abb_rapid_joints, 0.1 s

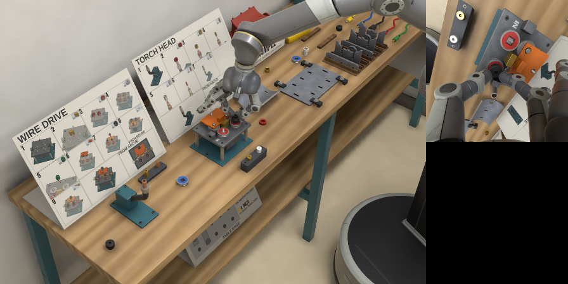R joints 11 50 -24 77 5 60 -11, 673 -312 989, 8 -8 -99, 71 -69 11, 12, tips 0 -21 175, 30 108 170, 0 13 175, -30 98 175. Torso joints 838. Base. Camera 1447 956 2221, -35 -65 -68, -88 48 0
MoveAbsJ [11.1,50.5,-24.5,76.6,5.4,60.2,-11.2], vmax, fine, tool0;
g_MoveTo 11.6;
Set_thumb [0.0,-21.5,175.3];
Set_index [30.3,107.8,170.4];
Set_middle [0.0,13.5,175.4];
Set_ring [-30.3,97.6,174.5];
Set_torso [838.0];
Set_base [0.0,0.0,0.0];

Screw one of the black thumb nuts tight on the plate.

MoveAbsJ [6.1,54.0,-32.1,73.9,8.6,64.7,11.3], vmax, fine, tool0;
g_MoveTo 7.2;
Set_thumb [0.0,-18.3,174.4];
Set_index [30.3,111.8,167.4];
Set_middle [0.0,12.2,175.6];
Set_ring [-30.3,104.6,170.5];
